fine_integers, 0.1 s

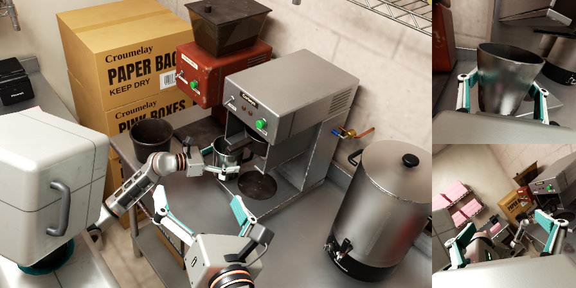R 298 -118 558, 35 93 -7, 85 -35 -38, 144. L 735 267 116, 93 -34 -10, -35 -94 0, 108. Camera 16 -486 1092, 49 57 -66, 80 -60 6
29764,-11810,55828,-16309,-7049,-11523,14389,73480,26699,11602,21401,-3807,19288,10829

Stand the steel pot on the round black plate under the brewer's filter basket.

29740,-11821,55833,-16305,-7050,-11520,14400,75937,20207,11602,20926,-4576,18852,9852
